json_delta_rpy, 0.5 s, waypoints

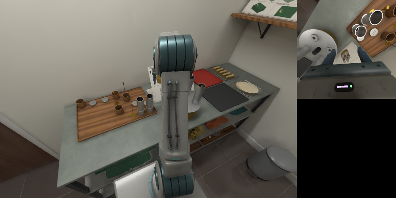R 542 -202 1078, 1 -1 -100, 61 79 0, 70. Base. Head -23 44. Camera -1 118 1545, 66 -28 -70, -39 -92 0

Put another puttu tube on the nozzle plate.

{"arm": {"position": {"x": 6.2, "y": 75.6, "z": -48.0}, "rotation": {"roll": 0.3, "pitch": 0.3, "yaw": -9.8}}}
